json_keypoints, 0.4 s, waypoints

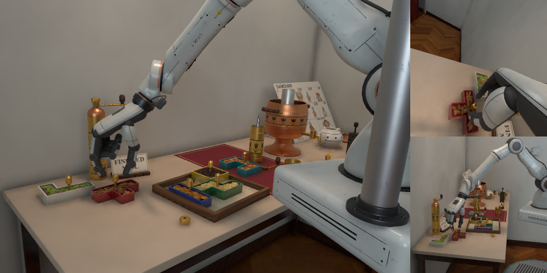R 506 480 73, -1 0 -100, 18 98 0, 25, tips 21 34 177, 21 99 178, 9 61 105, -14 57 94, -30 55 85. Camera -393 597 407, 89 -38 -25, -38 -92 4
{"arm": {"points": [506.8, 479.9, 193.5, 502.2, 457.9, 73.5, 510.1, 501.8, 73.5], "thumb": [21.1, 34.1, 176.9], "index": [21.3, 98.9, 178.3], "middle": [9.2, 61.3, 105.4], "ring": [-13.9, 57.1, 94.0], "little": [-30.1, 55.4, 84.6]}}

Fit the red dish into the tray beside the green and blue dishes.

{"arm": {"points": [506.3, 478.5, 186.2, 502.4, 457.5, 66.0, 510.4, 501.7, 66.4], "thumb": [21.3, 33.4, 176.9], "index": [21.2, 98.0, 178.2], "middle": [9.1, 61.5, 105.8], "ring": [-14.0, 57.2, 93.5], "little": [-29.7, 55.4, 84.6]}}
